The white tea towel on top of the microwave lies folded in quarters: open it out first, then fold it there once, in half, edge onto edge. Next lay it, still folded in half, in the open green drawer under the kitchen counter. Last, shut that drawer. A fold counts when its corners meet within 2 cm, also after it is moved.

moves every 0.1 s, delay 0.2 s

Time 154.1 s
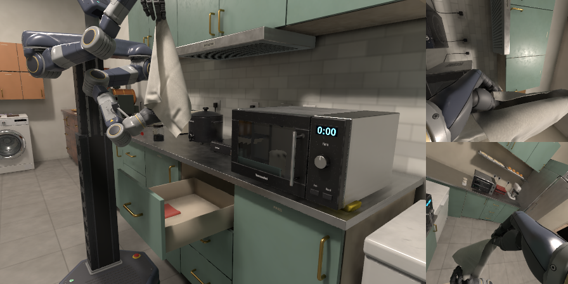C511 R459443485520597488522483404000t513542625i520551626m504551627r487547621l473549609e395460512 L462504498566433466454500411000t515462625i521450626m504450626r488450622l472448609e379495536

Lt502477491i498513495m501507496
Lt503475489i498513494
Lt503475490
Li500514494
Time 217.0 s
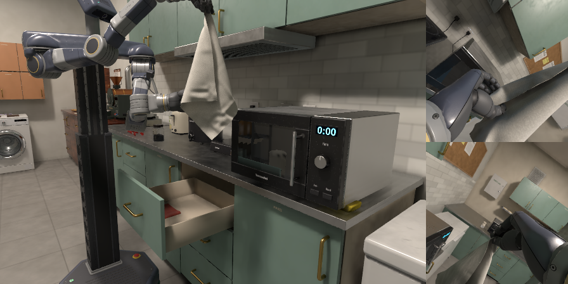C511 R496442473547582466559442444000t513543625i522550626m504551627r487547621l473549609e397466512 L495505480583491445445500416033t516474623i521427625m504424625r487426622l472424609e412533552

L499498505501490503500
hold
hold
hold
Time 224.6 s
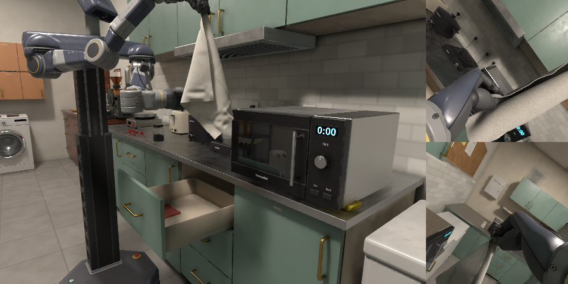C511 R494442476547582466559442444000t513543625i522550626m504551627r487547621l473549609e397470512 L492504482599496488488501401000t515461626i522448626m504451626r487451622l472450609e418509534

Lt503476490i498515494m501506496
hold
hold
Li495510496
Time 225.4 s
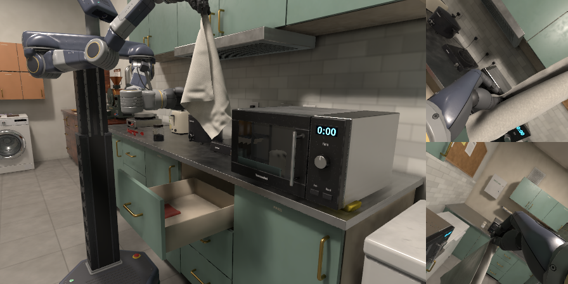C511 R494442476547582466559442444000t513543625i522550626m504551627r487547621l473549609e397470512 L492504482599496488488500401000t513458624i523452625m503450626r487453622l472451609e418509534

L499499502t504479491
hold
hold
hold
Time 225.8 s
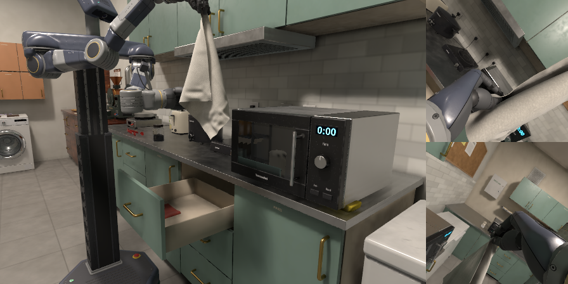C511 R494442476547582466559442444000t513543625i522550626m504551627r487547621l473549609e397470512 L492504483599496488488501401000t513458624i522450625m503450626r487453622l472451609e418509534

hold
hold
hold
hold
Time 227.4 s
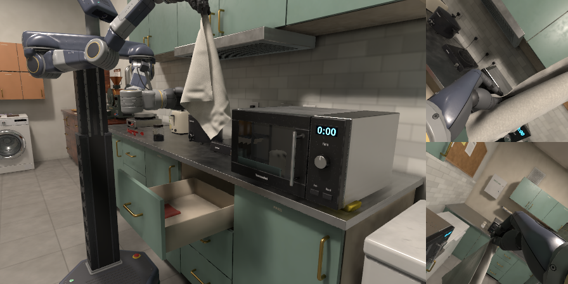C511 R494442476547582466559442444000t513543625i522550626m504551627r487547621l473549609e397470512 L492504483599496488488501401000t513458624i522450626m503450626r487453622l472451609e418509534

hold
R496498504502500499500 L508498507503504496500
R493497508504500498500 L517496512505508491500
R492496512505500498500 L525493517507511487500
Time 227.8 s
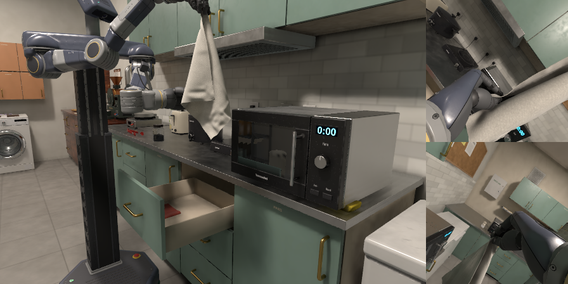C511 R494442476547582466559442444000t513543625i522550626m504551627r487547621l473549609e397470512 L492504483599496488488501401000t513458624i522450626m503450626r487453622l472451609e418509534

R492495514506501498500 L530490520508513485500
R493496515507501498500 L531487521508515486500
R493496516507500497500 L531485520507516487500e517532537
R493496515507500497500 L529484518507516489500e517525535
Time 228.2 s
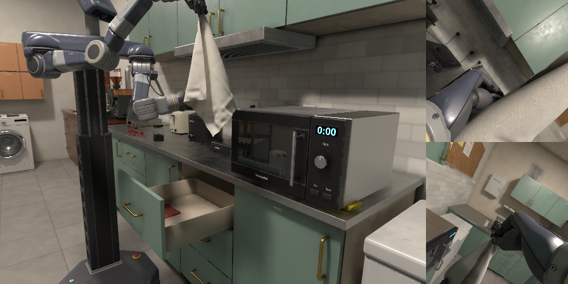C511 R491441480550582472557445439000t513543625i522550626m504551627r487547621l473549609e397471513 L503501488594481472474514404000t513458624i522450625m503450626r487453622l472451609e420527546

R494497514507500497500 L527483516507517491500
R495498513507500496500 L525482515506517494500
R496499512506501496500 L522483513506516496500
R496499508504501498500 L512489508504510497500
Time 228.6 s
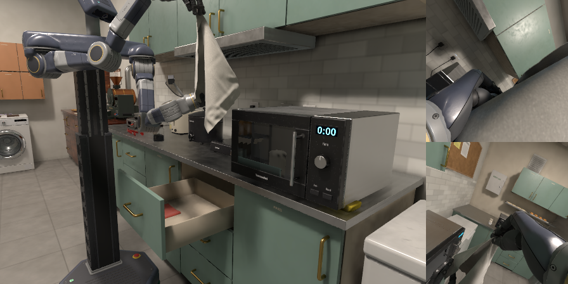C511 R489439488554582482554450433000t513543625i522550626m504551627r487547621l473549609e398473515 L518492496578471444452531418000t512457624i522450625m503449626r487453622l472451609e427541565

R497499503
L498499499
hold
hold
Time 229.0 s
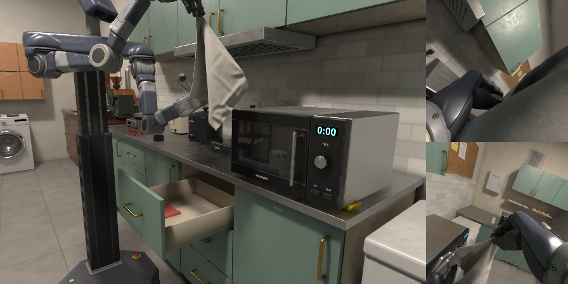C511 R489439491556582486552452430000t513543625i522550626m504550627r487547621l473549609e399473516 L523489499569472434444536426000t512457624i522450626m503449626r487453622l472451609e428542568

hold
L498499501
L498499500
hold
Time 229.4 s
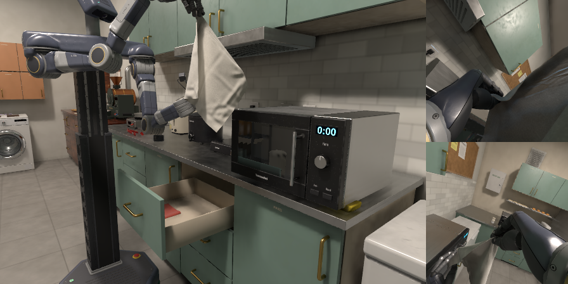C511 R489439490556582486552452430000t513543625i522550626m504551627r487547621l473549609e399473516 L523489498569472434444536426000t512457624i522450626m503449626r487453622l472451609e428542568

hold
hold
hold
hold
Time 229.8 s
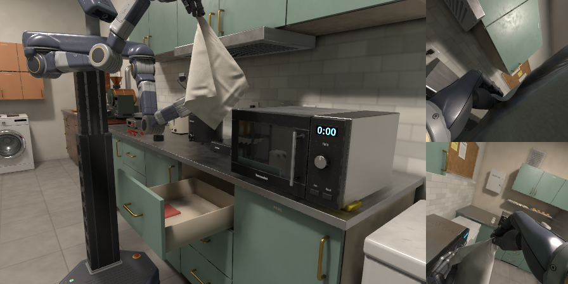C511 R489439491556582486553452430000t513543625i522550626m504551627r487547621l473549609e399473516 L523489498570472434444536425000t512457624i522450626m503449626r487453622l472451609e429542568

hold
hold
hold
R498499501501500499500 L500498501501502500500
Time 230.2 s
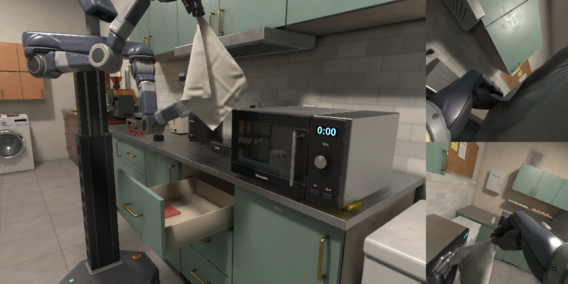C511 R489439491556582486553452430000t513543625i522550626m504551627r487547621l473549609e399473516 L523489498570472434444536425000t512457624i522450626m503449626r487453622l472451609e429542568

R498499506504500498500 L510491505504511500500
R497499510506500497500 L520483510506519500500
R498499511505500497500 L519483511506518499500
R500499509503500497500 L513488508506514499500e514499507
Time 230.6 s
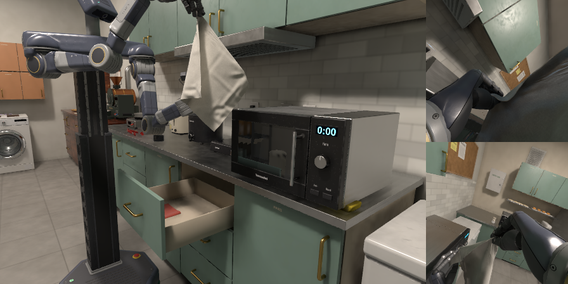C511 R489439491557581488552453429000t513543625i522550626m504551627r487547621l473549609e399473517 L525488498565474428439538431000t512457624i522450626m503449626r487453622l472451609e429543570

R500499506503500498500 L511491505506512501500e509497500
R499500504503500498500 L509489504505511500500e501493486
R498499504503500498500 L506485504503511498500e498489477
R499499507504499497500 L511484506506514498500e511485480
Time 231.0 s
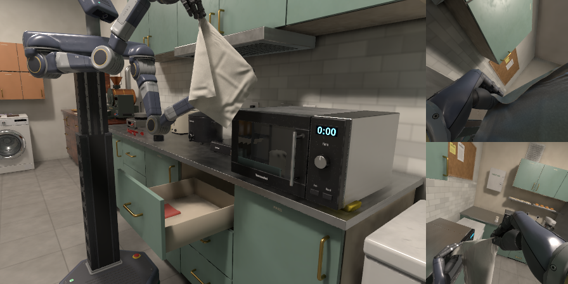C511 R490439496560580493550456426000t513543625i522550626m504551627r487547621l473549609e399475518 L532483501546481413425543451000t512457624i522450626m503449626r487453622l472451609e434543572

R502499513506499496500 L523480510512521499500e538476489
R506500517507500495500 L530476514515523498500
R508500519507500495500 L529473517516520495500
R507500519507499495500 L524473517516514492500
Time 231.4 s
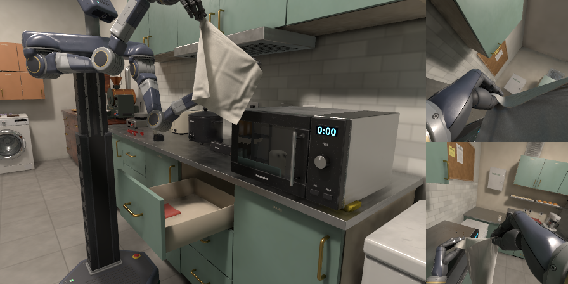C511 R490439499564577499549459423000t513543625i522550626m504551627r487547621l473549609e400476520 L537476503523490403417549475000t512457624i522450626m503449626r487453622l472451609e441536564

R505500518507498495500 L519474517516506490500
R504500518507498495500 L516475516517499488500
R505500518507499496500 L515474516518494486500
R506500516505499497500 L512479514514494487500
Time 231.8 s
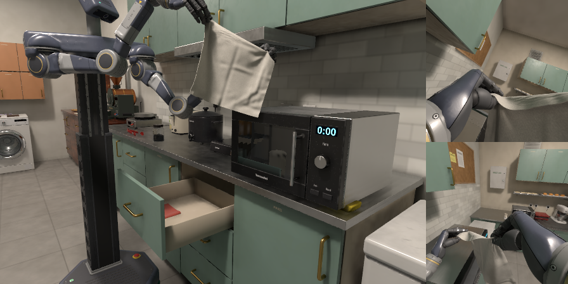C511 R495439508569572508547464420000t513543625i522550626m504551627r487547621l473549609e401477524 L549466510502512401420560506000t512457624i522450626m503448627r487453622l472451609e463520569

R503500509503499498500 L506490509507497493500
hold
L498500499500499500500
R497499499 L497499498
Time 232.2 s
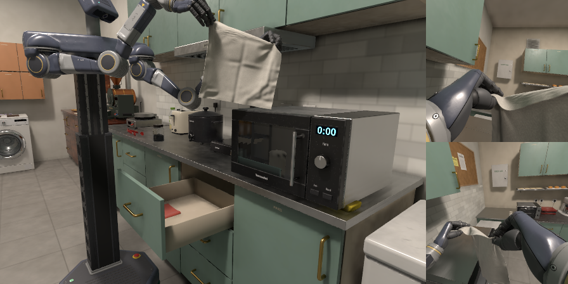C511 R498439514572568515547468418000t513543625i522550626m504551627r487547621l473549609e401478527 L555459516512531406430571514000t512457624i522450626m503448627r487453622l472451609e472511573

hold
hold
hold
L498498501
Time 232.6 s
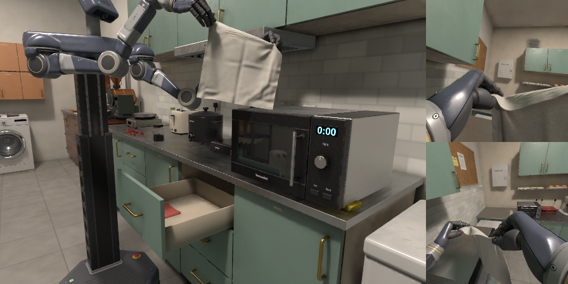C511 R498440514572568515547468418000t513543625i522550626m504551627r487547621l473549609e401478527 L555459515513531406430570513000t512457624i522450626m503448627r487453622l472451609e471512573

R497499501
hold
hold
hold
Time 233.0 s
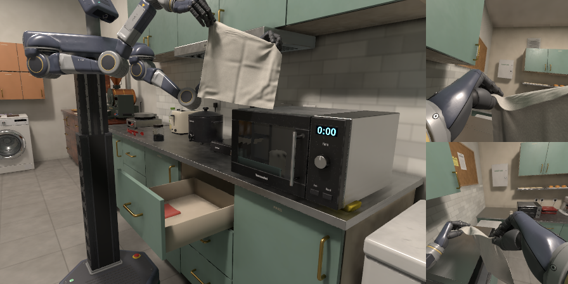C511 R498440514572568515547468418000t513543625i522550626m504551627r487547621l473549609e401478527 L555459516513531406430570513000t512457624i522450626m503448627r487453622l472451609e471512573

hold
R504501510502499497500 L505489509509496493500
R510502519504498495500 L513480517518491485500
R512503523506498496500 L515478521521490483500
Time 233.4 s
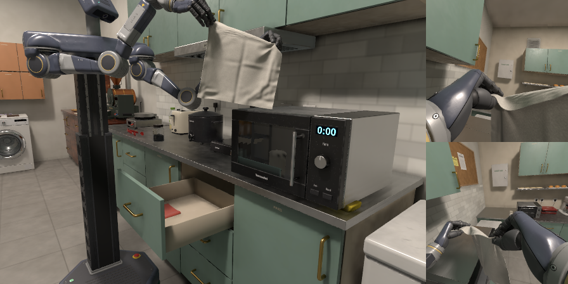C511 R498440514572568515547468418000t513543625i522550626m504551627r487547621l473549609e401478527 L555459516513531406430570513000t512457624i522450626m503448627r487453622l472451609e471512573

R512503523506498496500 L514482521521490484500
R511503522506498496500 L513486520519491484500
R510503520506498497500 L511489519517492485500
R509503519506498497500 L510493519515492486500
